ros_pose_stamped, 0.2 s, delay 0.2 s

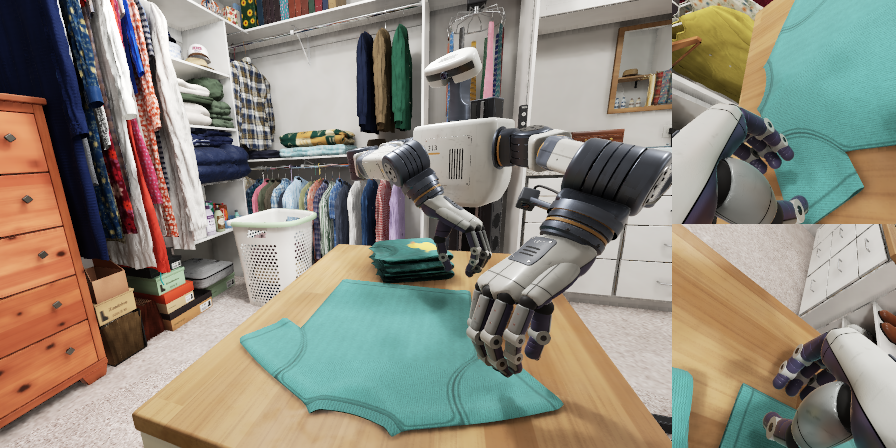R 544 247 64, 10 3 -99, -31 95 0, 23, tips 15 29 124, 21 66 125, 4 68 125, -12 69 122, -27 71 109. L 722 398 49, 6 9 -99, -81 59 0, 35, tips 15 -22 124, 21 -72 126, 4 -72 125, -12 -73 122, -28 -75 109. Base. Camera 1076 495 282, -65 -72 -22, -73 68 -5
right_pose: {position: {x: 0.5439, y: 0.2469, z: 0.0637}, orientation: {x: -0.158, y: 0.986, z: 0.006, w: 0.053}}
right_gripper: {position: 0.0231}
right_thumb: {thumb_x: 0.0151, thumb_y: 0.0289, thumb_z: 0.1235}
right_index: {index_x: 0.0209, index_y: 0.0663, index_z: 0.1248}
right_middle: {middle_x: 0.0041, middle_y: 0.0677, middle_z: 0.1250}
right_ring: {ring_x: -0.0124, ring_y: 0.0691, ring_z: 0.1217}
right_little: {little_x: -0.0272, little_y: 0.0709, little_z: 0.1091}
left_pose: {position: {x: 0.7224, y: 0.3981, z: 0.0490}, orientation: {x: -0.452, y: 0.891, z: 0.025, w: 0.047}}
left_gripper: {position: 0.0351}
left_thumb: {thumb_x: 0.0151, thumb_y: -0.0219, thumb_z: 0.1245}
left_index: {index_x: 0.0210, index_y: -0.0719, index_z: 0.1256}
left_middle: {middle_x: 0.0041, middle_y: -0.0720, middle_z: 0.1254}
left_ring: {ring_x: -0.0124, ring_y: -0.0731, ring_z: 0.1217}
left_little: {little_x: -0.0275, little_y: -0.0746, little_z: 0.1090}
base: {forward: 0.0000, left: 0.0000, turn_left: 0.000}

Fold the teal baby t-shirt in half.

right_pose: {position: {x: 0.5437, y: 0.2470, z: 0.0444}, orientation: {x: -0.158, y: 0.986, z: 0.006, w: 0.053}}
right_gripper: {position: 0.0279}
right_thumb: {thumb_x: 0.0147, thumb_y: 0.0251, thumb_z: 0.1242}
right_index: {index_x: 0.0209, index_y: 0.0684, index_z: 0.1252}
right_middle: {middle_x: 0.0041, middle_y: 0.0688, middle_z: 0.1255}
right_ring: {ring_x: -0.0124, ring_y: 0.0695, ring_z: 0.1218}
right_little: {little_x: -0.0272, little_y: 0.0707, little_z: 0.1090}
left_pose: {position: {x: 0.7217, y: 0.3982, z: 0.0367}, orientation: {x: -0.452, y: 0.891, z: 0.025, w: 0.047}}
left_gripper: {position: 0.0354}
left_thumb: {thumb_x: 0.0152, thumb_y: -0.0215, thumb_z: 0.1245}
left_index: {index_x: 0.0209, index_y: -0.0720, index_z: 0.1257}
left_middle: {middle_x: 0.0041, middle_y: -0.0721, middle_z: 0.1254}
left_ring: {ring_x: -0.0125, ring_y: -0.0731, ring_z: 0.1217}
left_little: {little_x: -0.0274, little_y: -0.0745, little_z: 0.1090}
